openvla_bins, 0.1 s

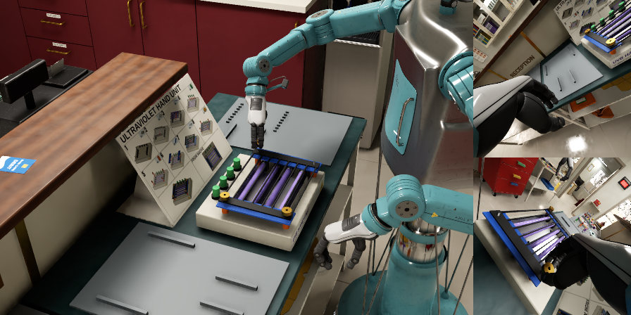R 66 -48 1733, 1 83 56, -14 56 -82, 19, tips 15 30 124, 24 63 124, 6 63 125. L 217 221 1215, 2 83 56, 99 7 -13, 29, tips 15 -25 124, 23 -69 125, 7 -69 125. Base. Camera 1070, -2 -83 -56

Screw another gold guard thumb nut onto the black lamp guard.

128 132 130 128 128 127 11 128 128 128 128 128 128 128 128 128 128 128 128 128 128 128 78 128 128 128 128 128 128 128 128 128 128 128 128
